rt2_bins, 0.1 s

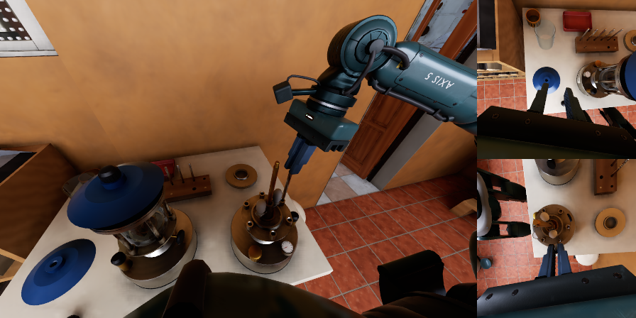R 324 -188 263, -4 25 -97, 99 14 0, 7. L 320 379 289, 40 -12 -91, -26 -96 1, 32. Base. Camera 112 -20 488, 75 -18 -64, -23 -97 0

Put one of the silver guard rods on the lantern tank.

0 128 128 124 127 128 127 255 128 128 128 128 128 128 182 128 128 128
